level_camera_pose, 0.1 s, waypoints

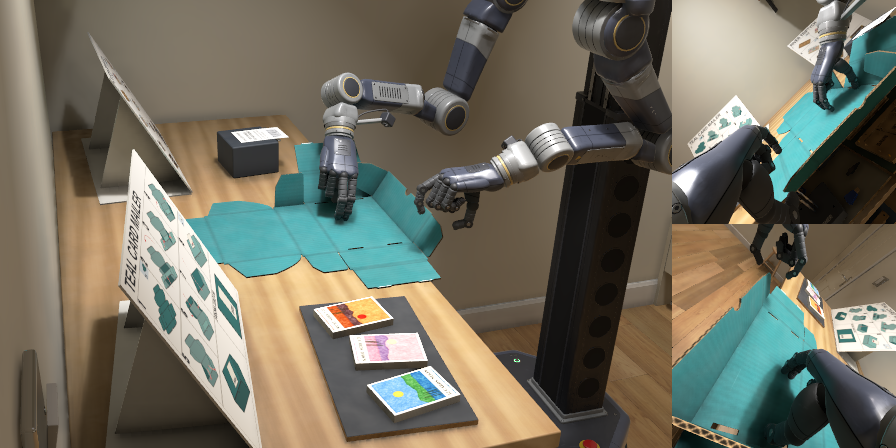R 25 687 1547, -15 99 -4, 14 -2 -99, 72, tips 13 3 124, 22 90 125, 6 90 125, -10 40 63, -22 39 57. L 204 638 1383, -41 91 -9, 91 41 5, 38, tips 15 -10 114, 15 -83 115, 6 -43 74, -10 -40 66, -21 -39 59. Base. Camera 1544, 1 43 90, 100 -3 0
R506672637485599496514498401072t500500500i500500500m500500500r500500500l500500500 L551659596459591491591541505038t500500500i500500500m500500500r500500500l500500500 B500500500

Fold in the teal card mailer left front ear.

R507675637486599498514500401070t502501501i501500500r500500502l500500501 L550660595460591492592540504038t500501500
